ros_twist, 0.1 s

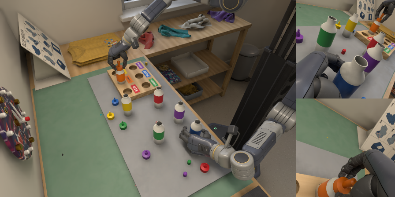R 579 -368 138, 0 -2 -100, 94 -35 1, 24, tips 15 24 124, 25 63 125, 6 64 126, -10 43 56, -22 42 51. L 430 78 55, -44 -75 -50, -87 50 0, 57, tips 15 -11 124, 24 -83 125, 6 -83 125, -10 -40 66, -21 -39 59. Base. Camera 805 423 731, -31 -63 -71, -89 45 -1

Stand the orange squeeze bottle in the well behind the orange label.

right_twist: {linear: {x: 0.000, y: 0.000, z: 0.000}, angular: {x: 0.00, y: 0.00, z: 0.00}}
right_gripper: {position: 0.011}
right_thumb: {thumb_x: -0.010, thumb_y: -0.071, thumb_z: 0.010}
right_index: {index_x: 0.010, index_y: 0.051, index_z: 0.010}
right_middle: {middle_x: 0.000, middle_y: 0.031, middle_z: 0.010}
right_ring: {ring_x: 0.000, ring_y: 0.000, ring_z: 0.000}
right_little: {little_x: 0.000, little_y: 0.000, little_z: 0.000}
left_twist: {linear: {x: -0.006, y: -0.014, z: -0.007}, angular: {x: 0.00, y: 0.00, z: 0.00}}
left_gripper: {position: 0.047}
left_thumb: {thumb_x: 0.000, thumb_y: -0.009, thumb_z: 0.000}
left_index: {index_x: 0.000, index_y: 0.000, index_z: 0.000}
left_middle: {middle_x: 0.000, middle_y: 0.000, middle_z: 0.000}
left_ring: {ring_x: 0.000, ring_y: 0.000, ring_z: 0.000}
left_little: {little_x: 0.000, little_y: 0.000, little_z: 0.000}
cmd_vel: {linear: {x: 0.000, y: 0.000}, angular: {z: 0.00}}
